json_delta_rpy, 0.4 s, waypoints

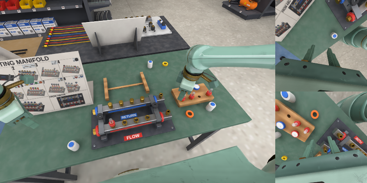R 396 -296 161, 0 1 -100, -77 64 1, 43. L 372 305 221, 0 0 -100, -82 -58 0, 41. Base. Camera 106 -17 630, 59 -14 -79, -23 -97 0

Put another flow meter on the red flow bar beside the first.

{"right": {"position": {"x": 21.1, "y": -145.3, "z": -6.6}, "rotation": {"roll": -0.8, "pitch": -0.5, "yaw": 23.5}}, "left": {"position": {"x": 0.1, "y": 0.0, "z": 0.0}, "rotation": {"roll": 0.1, "pitch": 0.0, "yaw": 0.1}}, "base": {"forward": -0.1, "left": 0.1, "turn_left": 0.0}}
